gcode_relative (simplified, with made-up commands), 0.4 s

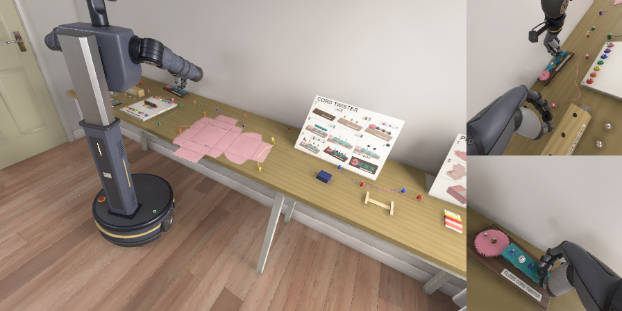R 619 -128 57, 1 1 -100, 90 -43 0, 14, tips 10 32 123, 24 60 125, 5 62 125, -10 40 60, -21 40 54. L 519 170 133, 1 0 -100, -70 71 -1, 19, tips 15 -30 125, 24 -63 125, 6 -64 126, -9 -41 62, -21 -39 57. Base. Camera -1022 -819 723, 80 12 -59, 20 -98 8

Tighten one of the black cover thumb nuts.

T1 G91 G1 X0.2 Y-0.3 Z0.2 A0.0 B-0.1 C-10.4 S0.5
T1 M100 (thumb) 2.2 -4.4 3.3
T1 M100 (index) 1.1 2.8 2.3
T1 M100 (middle) 0.8 1.3 1.2
T1 M100 (ring) 0.1 1.5 -2.9
T1 M100 (little) -0.5 1.4 -1.7
T2 G91 G1 X0.0 Y0.0 Z0.0 A0.0 B0.0 C0.0 S3.9
